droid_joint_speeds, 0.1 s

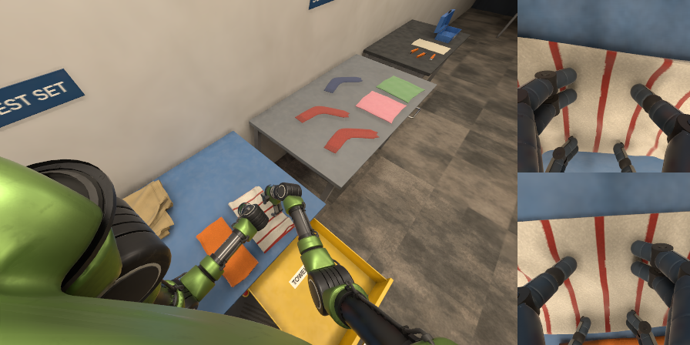R joints -33 18 67 27 -53 145, 506 116 823, -9 6 -99, -51 -86 0, 54, tips 0 -36 146, 12 35 146, -12 35 147. L joints -19 -15 104 -39 -77 -95, 407 177 824, 10 -6 -99, 51 86 0, 54, tips 0 36 146, 12 -35 147, -12 -35 147. Torso joints 718. Base. Head 20 55. Camera 101 26 1713, 54 20 -82, 34 -94 0

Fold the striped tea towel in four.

[0.00, 0.01, -0.05, 0.01, 0.03, -0.02, 0.57, 0.000, 0.000, 0.000, 0.000, 0.000, 0.000, 0.000, 0.000, 0.000, 0.00, 0.00, -0.03, 0.00, 0.02, 0.02, 0.57, 0.000, 0.000, 0.000, 0.000, 0.000, 0.000, 0.000, 0.000, 0.000, 0.000, 0.000, 0.000, 0.00, 0.00, 0.00]
